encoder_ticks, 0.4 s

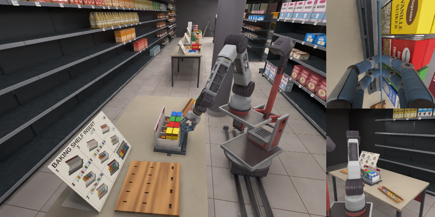R joints -13 29 115 -54 29 99, 867 30 77, 36 -32 -88, 68 -56 48, 0, tips 18 -7 146, 18 8 146, -18 8 146, -18 -7 146. Torso joints 368. Base. Camera 1408 766 747, -41 -77 -49, -87 48 -4
1901,2379,3359,1438,2379,3175,0,18,-7,146,18,8,146,-18,8,146,-18,-7,146,368,0,0,2048

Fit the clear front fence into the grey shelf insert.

1902,2391,3361,1415,2370,3199,0,18,5,140,18,-9,137,-18,-11,137,-18,10,137,368,0,0,2048
